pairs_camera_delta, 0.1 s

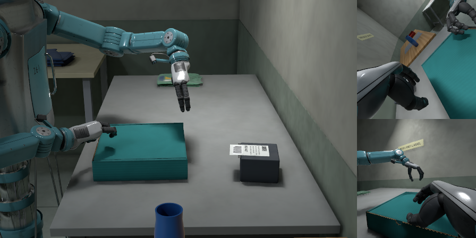R -239 52 1523, 21 23 95, 92 -38 -11, 37, tips 16 25 123, 21 74 125, 4 80 124. L 15 -45 1601, 16 95 28, -10 -26 96, 46, tips 15 -16 124, 21 -77 125, 4 -77 125. Base. Camera 681, -1 -94 -35

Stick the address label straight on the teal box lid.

R: position x=+12 y=-14 z=-20 rotation rx=-5.1 ry=+0.7 rz=-3.3 grip=+15 thumb thumb_x=-1 thumb_y=-11 thumb_z=+1 index index_x=+0 index_y=+6 index_z=+1 middle middle_x=+0 middle_y=+0 middle_z=+1 | L: position x=-11 y=-9 z=+1 rotation rx=+0.0 ry=+0.0 rz=+0.1 grip=-1 thumb thumb_x=+0 thumb_y=-1 thumb_z=+0 index index_x=+0 index_y=+1 index_z=+0 middle middle_x=+0 middle_y=+1 middle_z=+0 | base forward=+0 left=+0 turn_left=+0.0
